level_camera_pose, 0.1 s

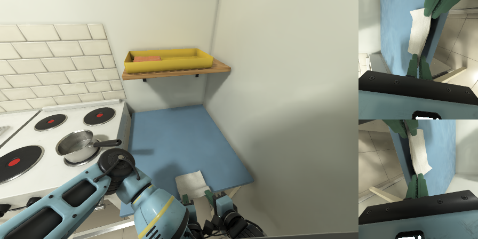R 120 558 179, -32 57 76, -14 -82 56, 3. L 25 557 160, -8 58 81, 13 81 -57, 7. Base. Head -3 40. Camera 1400, 0 64 76, 100 0 0
R530639295468557576486418556003 L506639290492558581513581443007 B500500500 E500500

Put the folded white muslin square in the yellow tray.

R530638296469559575485419557001 L506638291492559580513580442008
